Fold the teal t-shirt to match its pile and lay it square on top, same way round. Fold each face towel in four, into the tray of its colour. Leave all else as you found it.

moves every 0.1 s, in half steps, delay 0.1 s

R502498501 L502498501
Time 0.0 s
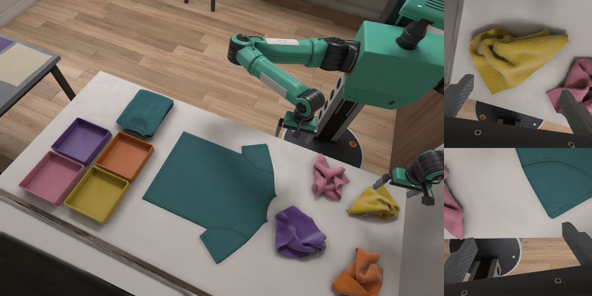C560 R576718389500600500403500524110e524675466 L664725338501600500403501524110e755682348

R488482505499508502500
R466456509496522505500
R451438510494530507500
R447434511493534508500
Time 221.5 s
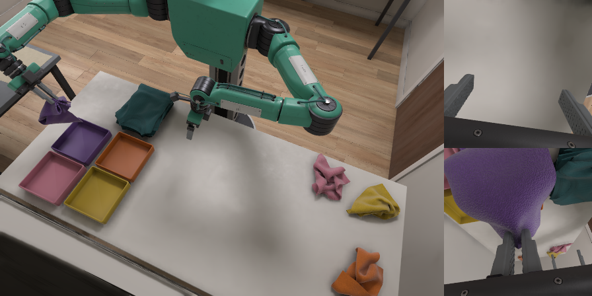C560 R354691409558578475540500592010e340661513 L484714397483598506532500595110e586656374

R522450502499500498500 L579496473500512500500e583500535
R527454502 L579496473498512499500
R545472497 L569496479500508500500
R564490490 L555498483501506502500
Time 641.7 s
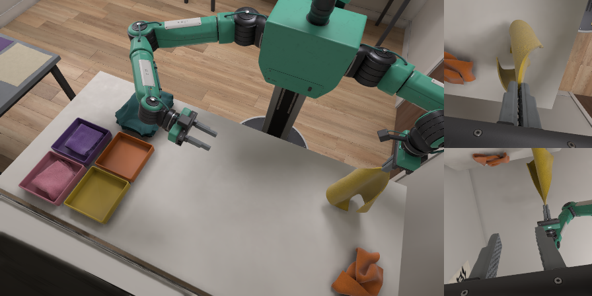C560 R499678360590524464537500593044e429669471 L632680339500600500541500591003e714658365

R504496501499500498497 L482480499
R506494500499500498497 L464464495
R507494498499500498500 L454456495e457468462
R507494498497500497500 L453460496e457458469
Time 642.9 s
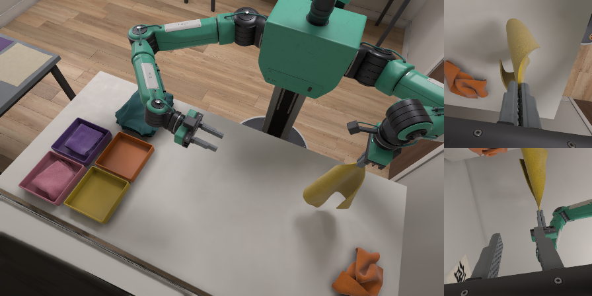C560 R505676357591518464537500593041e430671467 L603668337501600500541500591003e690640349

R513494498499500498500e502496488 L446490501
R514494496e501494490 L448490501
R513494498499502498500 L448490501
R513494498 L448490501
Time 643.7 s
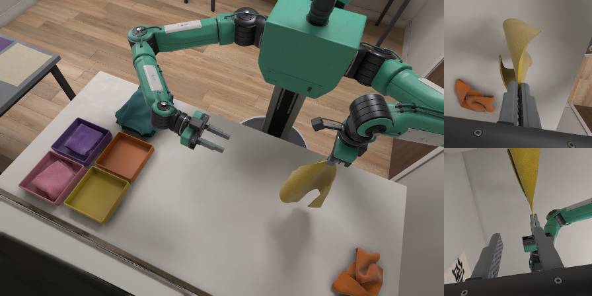C560 R510674355592514463537500593041e430670464 L579665336501600500541500591003e669634342

R514494496499500498500 L448490501
R514494496499500498500 L450492500
R513494498499500498500 L458494502
R511496499 L470496504
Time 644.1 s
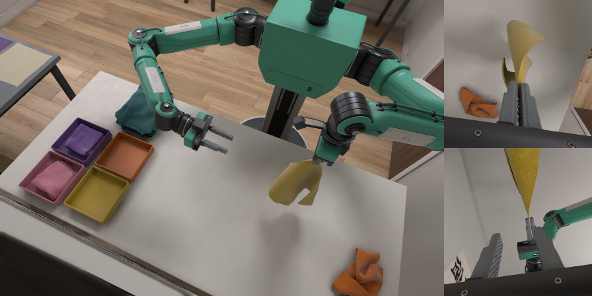C560 R512673354592512463537500593041e430671463 L568663336501600500541500591003e658632340

R511496499499500498500 L475496505
R513496500 L475498505
R513496500 L475500505
R511496499 L475498505e473496498
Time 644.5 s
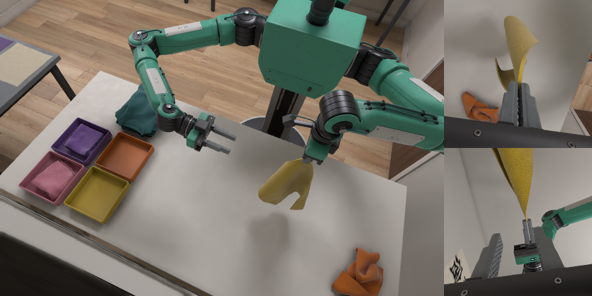C560 R514673354592511463537500593041e431672461 L563663336501600500541500591003e653632339

R511496497499500498500 L476498503e475492501
R511494499 L475498505
R511496499 L475498505
R511494499501500498500 L475498505
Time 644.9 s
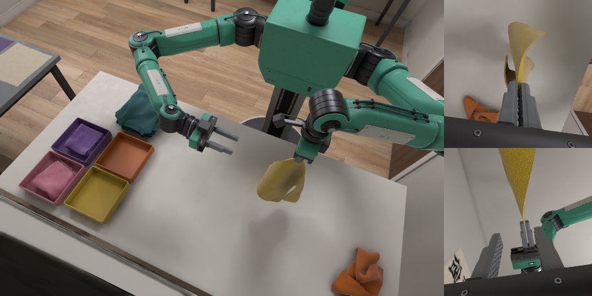C560 R516672353592509463537500593041e431672460 L557663337501600500541500591003e647630339

L487498502
hold
hold
L503498503
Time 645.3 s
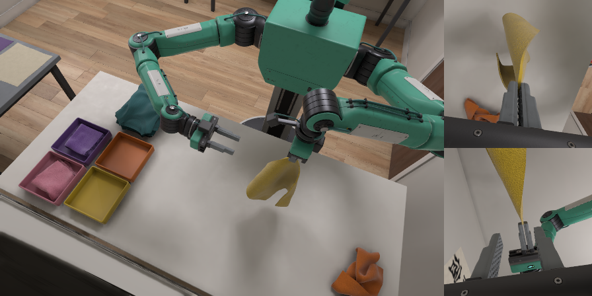C560 R517672353593509463537499593041e431672460 L555663337501600500541500591003e645630339

hold
hold
hold
R504498501 L504498501
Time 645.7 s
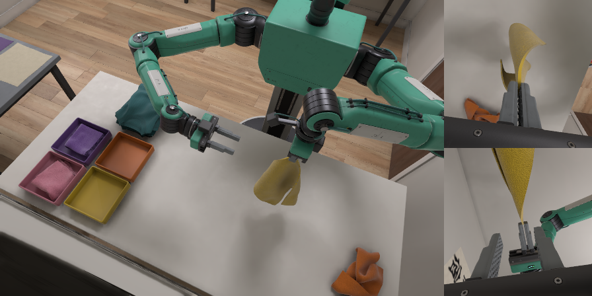C560 R517672353593509463537499593041e431672460 L555663337500600500541500591003e645630339

hold
hold
R504498501
hold
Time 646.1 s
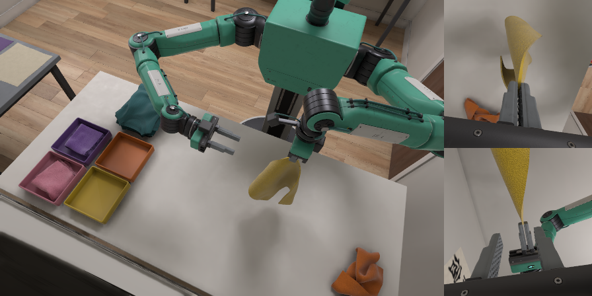C560 R517672353592509463537499593041e431672460 L555663337500600500541500591003e645630339

hold
hold
hold
hold
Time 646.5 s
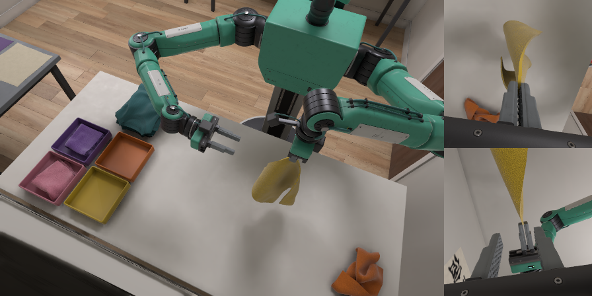C560 R517672353593509463537499593041e431672460 L555663337500600500541500591003e645630339

hold
hold
hold
hold
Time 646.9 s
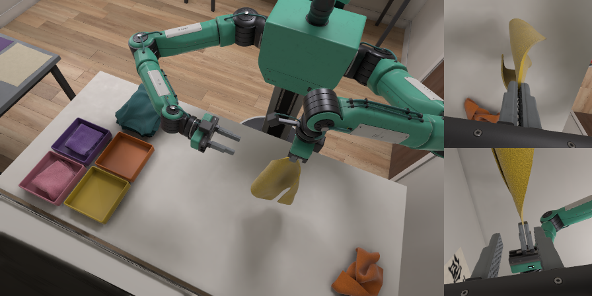C560 R517672353593509463537499593041e431672460 L555663337500600500541500591003e645630339

hold
hold
hold
hold
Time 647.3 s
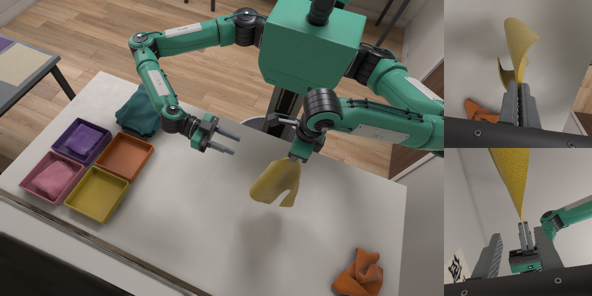C560 R517672353593509463537499593041e431672460 L555663337500600500541500591003e645630339

hold
hold
hold
hold
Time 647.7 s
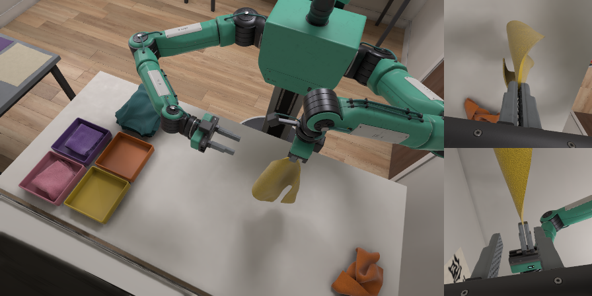C560 R517672353593509463537499593041e431672460 L555663337500600500541500591003e645630339

hold
hold
hold
hold
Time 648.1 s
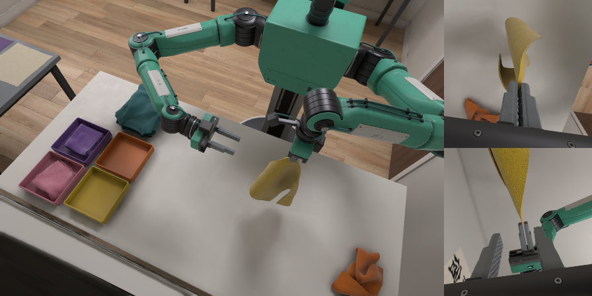C560 R517672353593509463537499593041e431672460 L555663337500600500541500591003e645630339

hold
hold
hold
hold
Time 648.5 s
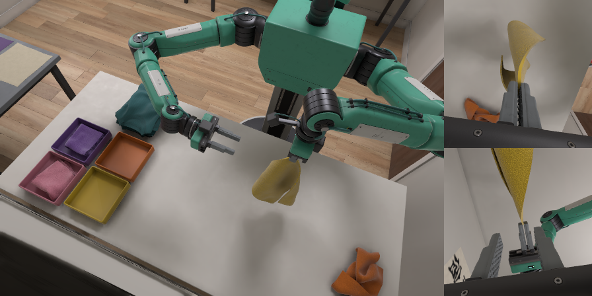C560 R517672353593509463537499593041e431672460 L555663337500600500541500591003e645630339

hold
hold
hold
hold
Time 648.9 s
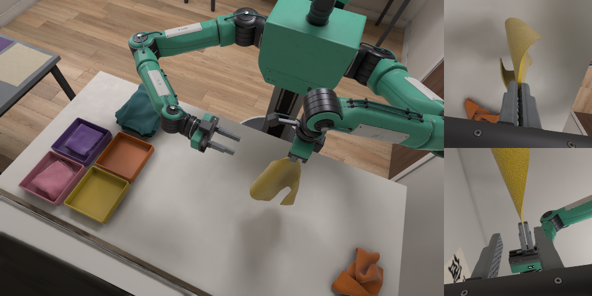C560 R517672353593509463537499593041e431672460 L555663337500600500541500591003e645630339

hold
hold
hold
hold
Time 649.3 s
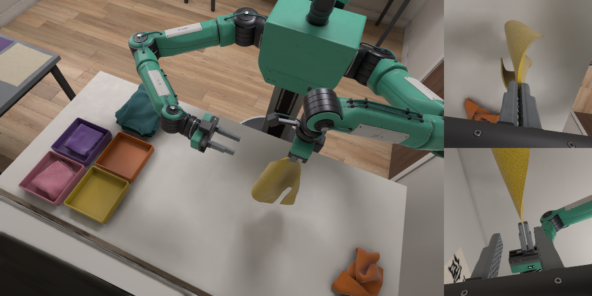C560 R517672353593509463537499593041e431672460 L555663337500600500541500591003e645630339

hold
hold
hold
hold
